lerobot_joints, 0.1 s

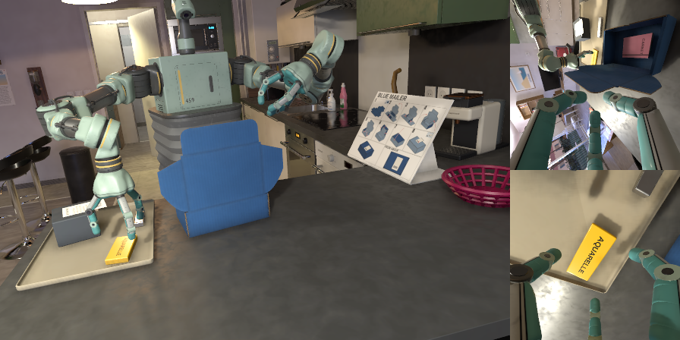R joints 72 53 -77 77 -133 105 102, 548 -407 76, 0 0 -100, 36 93 0, 111, tips 0 -63 147, 55 32 147, -54 32 147. L joints 75 19 -41 68 -113 109 125, 596 17 321, -7 -81 -58, -44 55 -71, 29, tips 0 23 147, 20 -11 146, -19 -11 146. Torso joints 477. Base. Camera 1443 -477 451, -85 43 -30, 48 87 -9
{"right_j1.pos": 72.5, "right_j2.pos": 52.7, "right_j3.pos": -76.6, "right_j4.pos": 77.4, "right_j5.pos": -133.4, "right_j6.pos": 104.9, "right_j7.pos": 101.7, "right_grip.pos": 78, "right_thumb_x.pos": 0.0, "right_thumb_y.pos": -63.2, "right_thumb_z.pos": 146.6, "right_index_x.pos": 55.3, "right_index_y.pos": 31.6, "right_index_z.pos": 147.0, "right_middle_x.pos": -54.4, "right_middle_y.pos": 31.7, "right_middle_z.pos": 147.0, "left_j1.pos": 74.6, "left_j2.pos": 19.3, "left_j3.pos": -41.1, "left_j4.pos": 68.0, "left_j5.pos": -113.1, "left_j6.pos": 108.6, "left_j7.pos": 124.7, "left_grip.pos": 20, "left_thumb_x.pos": 0.0, "left_thumb_y.pos": 22.7, "left_thumb_z.pos": 146.5, "left_index_x.pos": 19.6, "left_index_y.pos": -11.3, "left_index_z.pos": 146.5, "left_middle_x.pos": -19.3, "left_middle_y.pos": -10.9, "left_middle_z.pos": 146.4, "t1.pos": 476.7, "forward.pos": 0.0, "left.pos": 0.0, "turn_left.pos": 0.0}

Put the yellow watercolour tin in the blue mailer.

{"right_j1.pos": 69.4, "right_j2.pos": 52.7, "right_j3.pos": -75.8, "right_j4.pos": 77.1, "right_j5.pos": -133.4, "right_j6.pos": 102.0, "right_j7.pos": 103.2, "right_grip.pos": 72, "right_thumb_x.pos": 0.0, "right_thumb_y.pos": -58.2, "right_thumb_z.pos": 146.6, "right_index_x.pos": 51.4, "right_index_y.pos": 29.6, "right_index_z.pos": 147.0, "right_middle_x.pos": -51.4, "right_middle_y.pos": 29.7, "right_middle_z.pos": 147.0, "left_j1.pos": 74.6, "left_j2.pos": 19.3, "left_j3.pos": -41.1, "left_j4.pos": 68.0, "left_j5.pos": -113.2, "left_j6.pos": 108.6, "left_j7.pos": 124.7, "left_grip.pos": 21, "left_thumb_x.pos": 0.0, "left_thumb_y.pos": 22.6, "left_thumb_z.pos": 146.6, "left_index_x.pos": 20.2, "left_index_y.pos": -11.8, "left_index_z.pos": 146.5, "left_middle_x.pos": -19.7, "left_middle_y.pos": -10.9, "left_middle_z.pos": 146.5, "t1.pos": 476.7, "forward.pos": 0.1, "left.pos": 0.0, "turn_left.pos": 0.0}
